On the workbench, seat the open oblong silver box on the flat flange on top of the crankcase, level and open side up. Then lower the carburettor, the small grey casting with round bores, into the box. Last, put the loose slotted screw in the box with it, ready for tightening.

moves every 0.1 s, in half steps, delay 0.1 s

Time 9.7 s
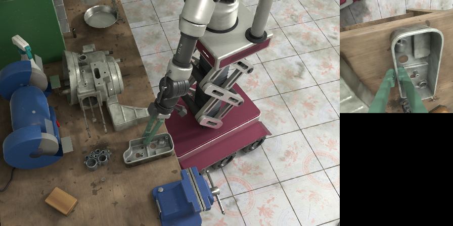C556 R488804427465591477533489406002e538670487

R503460503499500502500
R502430504497506500500
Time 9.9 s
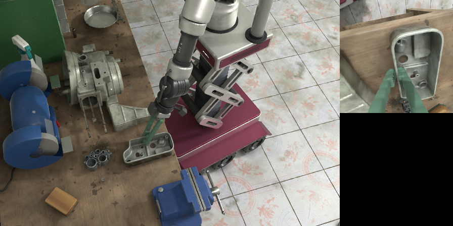C556 R488802426465591477533489406002e538670487

R499412507497514500500
R499412507500524500500
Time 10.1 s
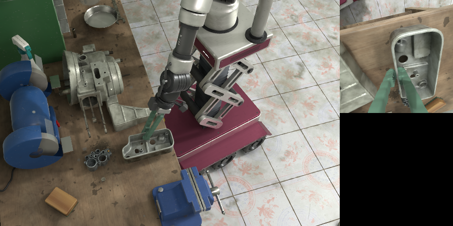C556 R488794427464590478530489405002e537665492

R499420507500532500500
R498424509499536502500
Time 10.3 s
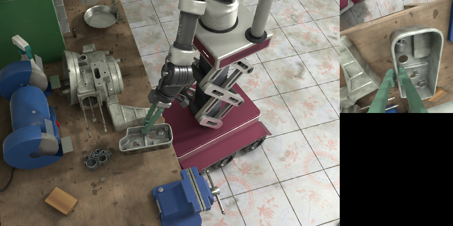C556 R488785428462591482520489403002e536660497

R497424510499538502500
R498424512499538502500
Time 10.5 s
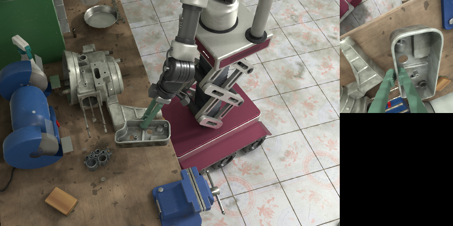C556 R487777429459591488506489401002e537657500

R495426512499536502500
R489428519499536502500
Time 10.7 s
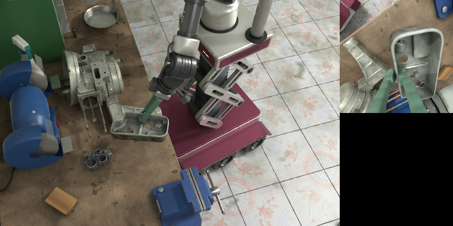C556 R487768430458590493492489401002e538655502

R484434528500536500500
R478440539500538500500
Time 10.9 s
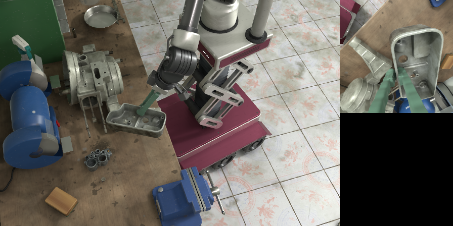C556 R485761432458591499478489403002e539654504

R473448548499538502500
R470460555499538502500
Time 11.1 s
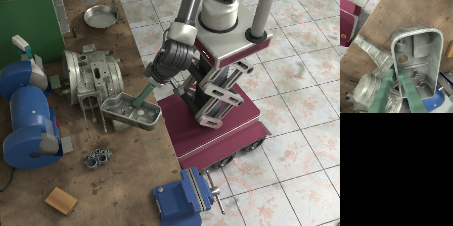C556 R482755436458591506464489407002e539652506

R467470558499536502500
R463480560499536502500
